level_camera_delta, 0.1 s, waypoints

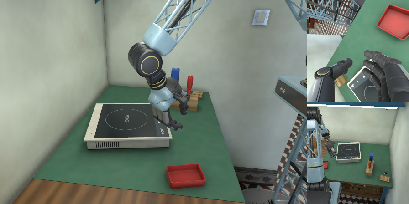R 107 385 695, 45 83 32, -68 56 -49, 31, tips 0 -28 175, 30 26 178, 0 26 178, -30 26 178. Base. Camera 557, 2 43 90, 100 -4 0

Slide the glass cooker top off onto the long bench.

R415511481506461495502t500499500i500501500m500501500r500501500 B500500500
